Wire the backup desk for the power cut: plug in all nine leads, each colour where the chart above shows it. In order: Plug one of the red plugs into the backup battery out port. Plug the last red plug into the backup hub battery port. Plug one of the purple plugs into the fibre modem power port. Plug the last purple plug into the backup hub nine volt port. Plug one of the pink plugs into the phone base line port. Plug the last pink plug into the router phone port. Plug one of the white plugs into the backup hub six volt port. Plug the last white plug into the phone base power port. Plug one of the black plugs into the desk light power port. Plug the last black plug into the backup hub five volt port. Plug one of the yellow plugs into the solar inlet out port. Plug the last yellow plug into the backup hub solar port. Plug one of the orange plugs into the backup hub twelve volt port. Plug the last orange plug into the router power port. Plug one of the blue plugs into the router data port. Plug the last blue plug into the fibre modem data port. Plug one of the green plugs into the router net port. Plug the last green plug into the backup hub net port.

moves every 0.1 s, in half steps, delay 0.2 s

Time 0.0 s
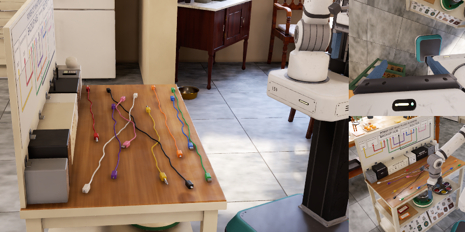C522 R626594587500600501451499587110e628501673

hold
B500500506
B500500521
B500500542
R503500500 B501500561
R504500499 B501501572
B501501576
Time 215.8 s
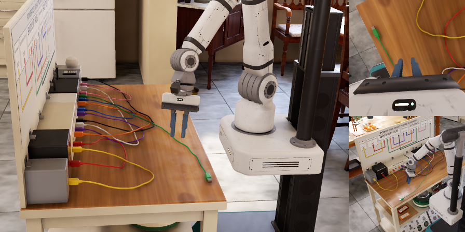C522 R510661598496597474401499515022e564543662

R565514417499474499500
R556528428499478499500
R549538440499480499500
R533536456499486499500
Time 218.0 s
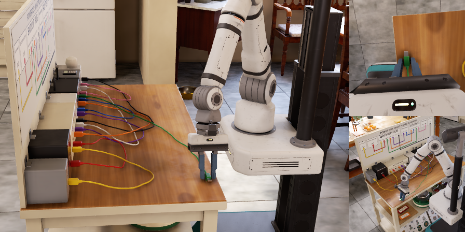C522 R530680571504596474401500485022e557551637

hold
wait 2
R499492501
R493484504500504500500
R481470509500512500500
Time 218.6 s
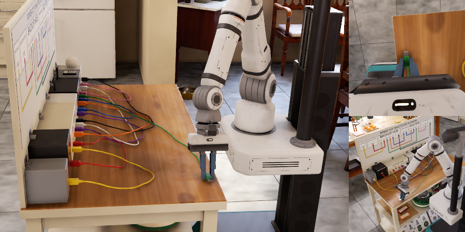C522 R530680571504596474401500485014e557551637

R465458515500520500500
R446450521500528500500
R435452526500536500500
R428460530500540500500
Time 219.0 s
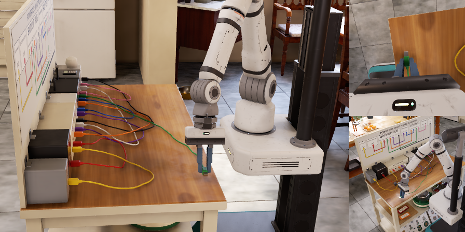C522 R526674573502596474400500493014e558549642

R425470533500540500500
R422482533500538500500
R416492532501538501500
R416498535501540501500
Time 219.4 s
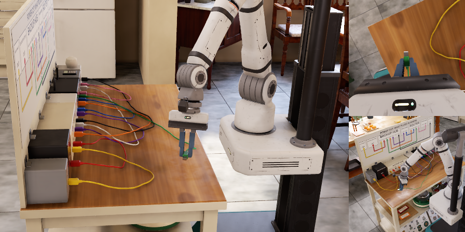C522 R512666579495596474402501520014e558547648

R416500535499540501500
R417500534499540501500
R416498532500538500500
R416498535501538501500
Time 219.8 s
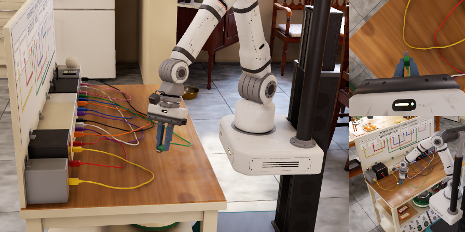C522 R494665587488596476412501547014e553548650

R416498535500540503500
R417498534500540503500
R417498534500540500500
R416498535500538500500
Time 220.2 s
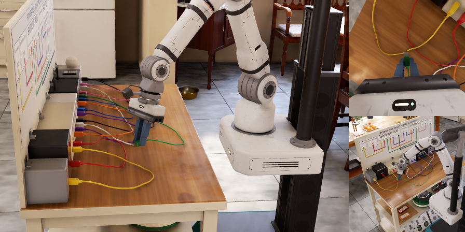C522 R477664594481596480429500570014e546550649

R416498535500538500500
R419500535501538501500
R417500534500540503500
R422502533500538503500
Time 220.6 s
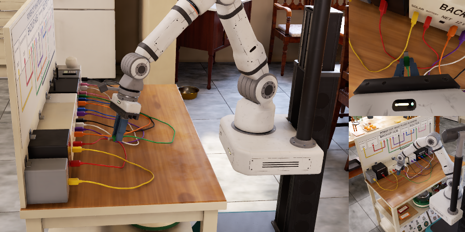C522 R459664601477596486451501587014e537554649

R429508532500534500500
R446520527500526500500
R459530520500518500500
R477528513501510501500
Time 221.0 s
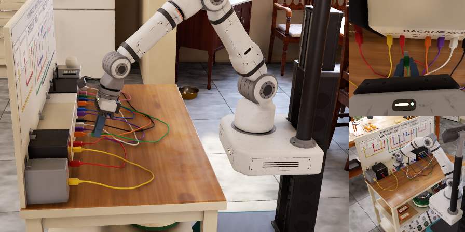C522 R443665608474596493477500597014e528559648

R488520508
R497510503499502501500
hold
R501500501500500500500
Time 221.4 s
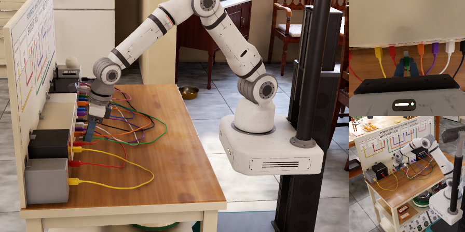C522 R436670612473596496486500599014e523563648

hold
R500498500
R493500498
R485498498500502500500
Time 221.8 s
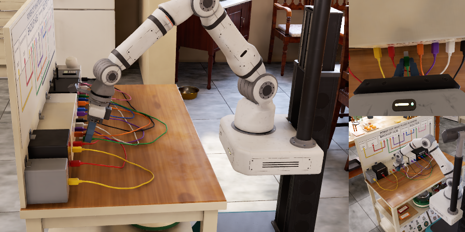C522 R436671612473596496486500599014e522563648

R479498497
R478498496
R478500496
R475500496
